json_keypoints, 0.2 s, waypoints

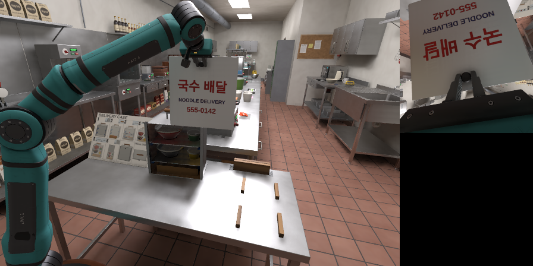R 450 -583 597, 82 -14 -56, 17 99 0, 22. Base. Camera -412 -630 634, 93 5 -36, 6 -100 1
{"arm": {"points": [351.9, -566.5, 664.1, 446.6, -603.8, 597.1, 453.5, -562.8, 597.1]}, "base": [0.0, 0.0, 0.000]}

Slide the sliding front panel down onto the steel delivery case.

{"arm": {"points": [391.3, -517.6, 677.5, 487.6, -543.1, 609.7, 490.7, -522.5, 609.6]}, "base": [-0.4, -0.1, 0.000]}
